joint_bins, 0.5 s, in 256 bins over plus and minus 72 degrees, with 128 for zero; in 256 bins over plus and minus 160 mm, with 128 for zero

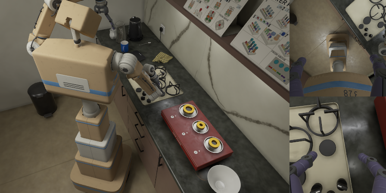R joints 9 34 -36 102 61 -96 128, 359 -445 122, 20 -41 -89, -89 -45 0, 84, tips 0 -50 146, 0 50 147. L joints 158 -19 -142 64 0 88 -48, 347 -14 598, 0 0 -100, 0 -100 0, 126, tips 0 75 146, 0 -74 147. Torso joints 722. Base. Camera -925 -585 1333, 68 14 -72, 23 -97 3

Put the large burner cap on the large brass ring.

148 100 119 98 116 136 130 170 128 128 128 128 128 128 128 128 128 128 128 128 128 255 128 128 128 128 128 128 128 128 128 128
